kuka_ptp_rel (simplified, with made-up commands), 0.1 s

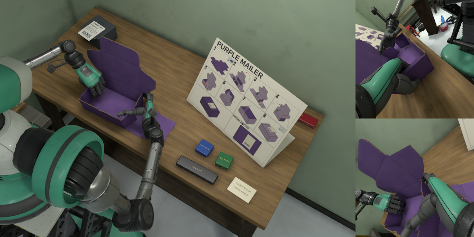R joints 2 24 -19 87 109 -30 3, 477 -70 881, 10 99 -11, 97 -12 -19, 96, tips 15 -35 107, 21 128 108, 4 130 109, -13 130 105, -31 125 84. L joints 43 23 -44 62 80 -81 -88, 481 112 825, 0 -1 -100, 28 96 -1, 2, tips 17 -41 122, 20 -60 125, 4 -58 124, -12 -56 120, -27 -59 109. Torso joints 347. Base. Camera -241 -602 2103, 50 22 -84, 41 -91 0

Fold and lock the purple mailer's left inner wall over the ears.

R: PTP_REL {A1 -1.17, A2 -1.98, A3 2.02, A4 -0.68, A5 1.42, A6 -1.45, A7 -5.15}
L: PTP_REL {A1 -0.03, A2 0.04, A3 0.01, A4 0.07, A5 0.01, A6 0.00, A7 0.01}
L: GRIP(0.0)
L: SET_thumb({thumb_x -1.0, thumb_y 0.5, thumb_z 0.1})
